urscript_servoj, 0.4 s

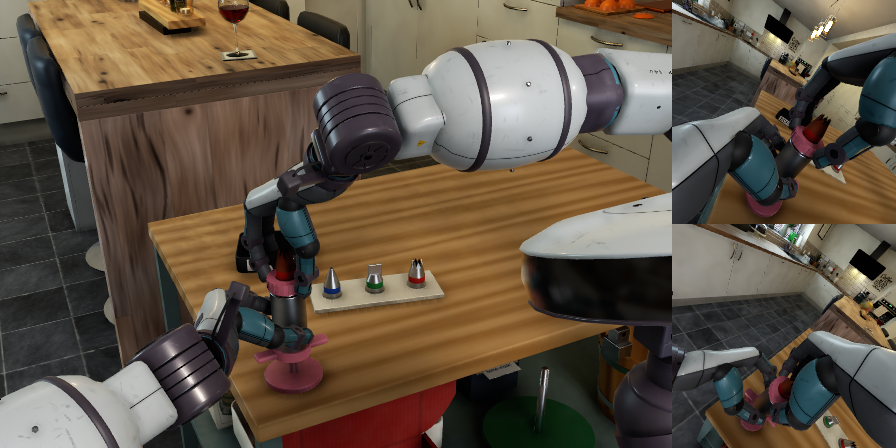R joints 150 26 -93 110 -102 74 -112, 695 103 161, 0 -1 -100, 94 35 0, 42, tips 22 25 153, 30 89 155, 5 88 155. L joints 113 70 -79 133 38 -35 125, 696 107 85, 22 -86 -47, -97 -26 0, 39, tips 22 -26 153, 31 -85 155, 5 -86 154. Torso joints 275. Camera -120 368 647, 83 -34 -44, -39 -92 -3
servoj([2.6098, 0.4538, -1.6270, 1.9234, -1.7809, 1.2967, -1.9616]) # right
rq_move(164) # right
set_thumb([0.022, 0.025, 0.153]) # right
set_index([0.030, 0.089, 0.155]) # right
set_middle([0.005, 0.088, 0.155]) # right
servoj([1.9659, 1.2249, -1.3829, 2.3135, 0.6666, -0.6161, 2.1733]) # left
rq_move(172) # left
set_thumb([0.022, -0.026, 0.153]) # left
set_index([0.031, -0.085, 0.155]) # left
set_middle([0.005, -0.086, 0.154]) # left
set_torso([0.275])

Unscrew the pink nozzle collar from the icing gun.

servoj([2.5152, 0.5271, -1.5441, 1.8714, -1.5867, 1.0945, -2.5871]) # right
set_thumb([0.022, 0.024, 0.153]) # right
servoj([1.9666, 1.2263, -1.3828, 2.3141, 0.6685, -0.6138, 2.1718]) # left
rq_move(203) # left
set_thumb([0.024, -0.058, 0.145]) # left
set_index([0.030, -0.065, 0.149]) # left
set_middle([0.006, -0.075, 0.151]) # left
